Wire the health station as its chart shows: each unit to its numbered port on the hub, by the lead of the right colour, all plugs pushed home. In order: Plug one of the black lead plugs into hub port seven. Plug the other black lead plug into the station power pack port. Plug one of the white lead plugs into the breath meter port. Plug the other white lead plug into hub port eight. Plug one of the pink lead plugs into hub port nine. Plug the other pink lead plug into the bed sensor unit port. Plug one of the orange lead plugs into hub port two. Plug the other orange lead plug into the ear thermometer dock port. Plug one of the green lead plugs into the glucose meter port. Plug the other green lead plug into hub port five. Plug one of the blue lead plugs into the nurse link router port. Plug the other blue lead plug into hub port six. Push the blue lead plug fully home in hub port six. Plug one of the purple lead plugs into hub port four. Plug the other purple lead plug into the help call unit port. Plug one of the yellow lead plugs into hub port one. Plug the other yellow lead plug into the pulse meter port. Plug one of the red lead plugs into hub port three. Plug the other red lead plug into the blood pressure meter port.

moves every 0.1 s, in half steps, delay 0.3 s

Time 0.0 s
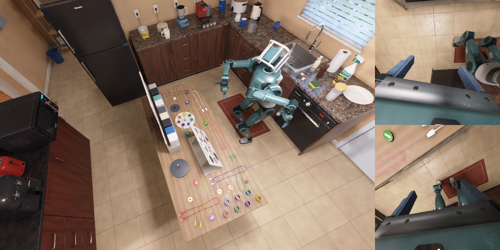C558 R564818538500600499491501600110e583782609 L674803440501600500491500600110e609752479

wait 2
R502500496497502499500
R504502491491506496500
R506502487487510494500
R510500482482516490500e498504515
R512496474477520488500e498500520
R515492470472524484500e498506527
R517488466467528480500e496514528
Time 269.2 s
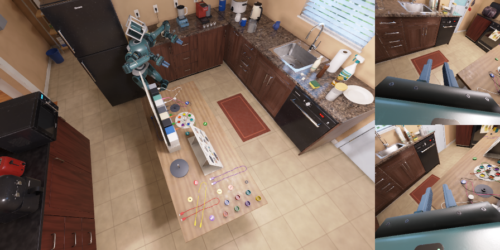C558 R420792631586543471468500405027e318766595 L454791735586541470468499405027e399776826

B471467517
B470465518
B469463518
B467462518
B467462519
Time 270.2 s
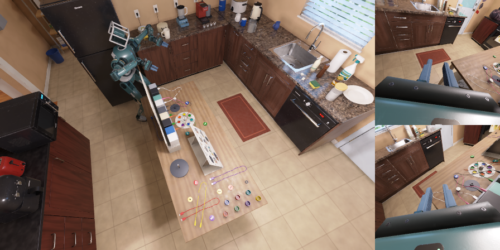C558 R388792617589543483481500402027e292766568 L408791725590541482481499402027e340776808

B465460520
B466460519
B468462519
B467462519
B468463519
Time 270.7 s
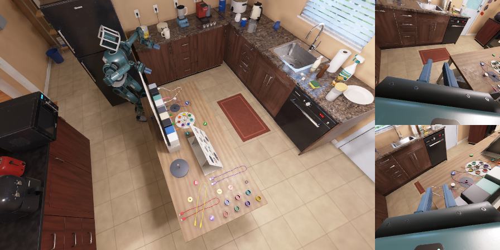C558 R370792608590543490489500401027e279766551 L382791717591541489489500401027e309776794

B469465517
B470465517
B471467517
B472468516
B474470515
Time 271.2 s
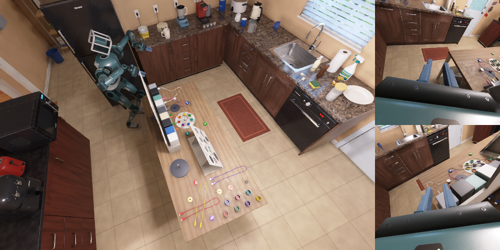C558 R356792598590543496496500400027e268766535 L360791708591541496496499400027e281776780

B476472514
B477473513
B479475512
B480478511
B482480510
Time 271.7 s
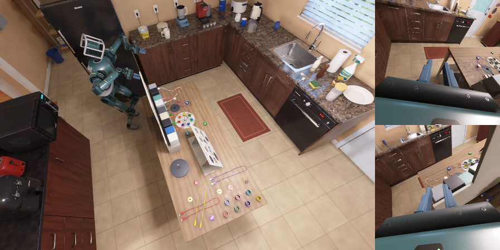C558 R345792590590543502502500400027e261766522 L342791700591541501501499400027e260776767

B485483509
B487485508
B489487506
B491489505
B493492504
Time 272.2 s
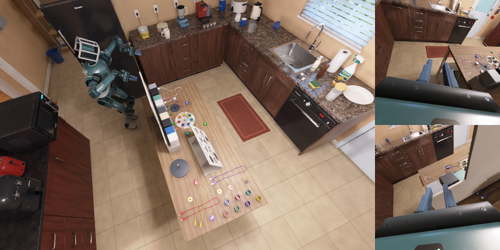C558 R337792584590543505505500400027e256766513 L331791694591541505505500400027e246776758

B495495503
hold
hold
hold
hold
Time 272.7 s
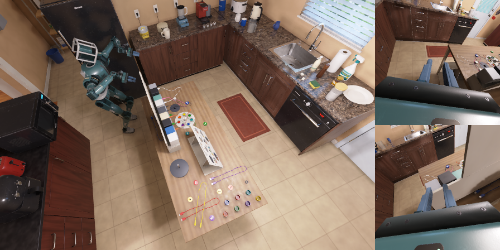C558 R335792581590543506507500400027e254766509 L327791691591541506507500400027e241776754

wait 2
B500499500
B500497501
B499495502
B498493503
B498491504
